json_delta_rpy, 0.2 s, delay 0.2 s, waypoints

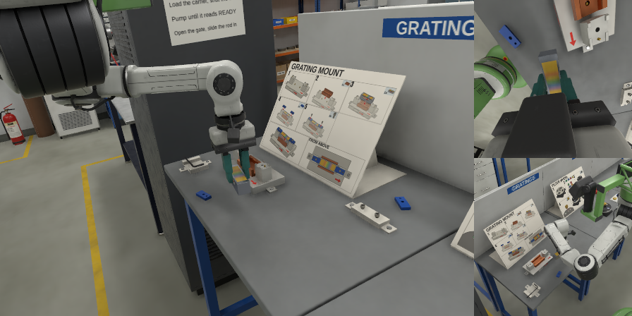R 586 234 85, 1 0 -100, 100 -1 1, 30. Base. Camera 425 -443 447, 21 88 -42, 95 -28 -11

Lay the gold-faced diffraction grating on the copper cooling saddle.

{"arm": {"position": {"x": 47.5, "y": 84.1, "z": 24.3}, "rotation": {"roll": -0.1, "pitch": 0.0, "yaw": 4.4}, "grip": 0.00}, "base": {"forward": 0.2, "left": 0.0, "turn_left": 0.0}}
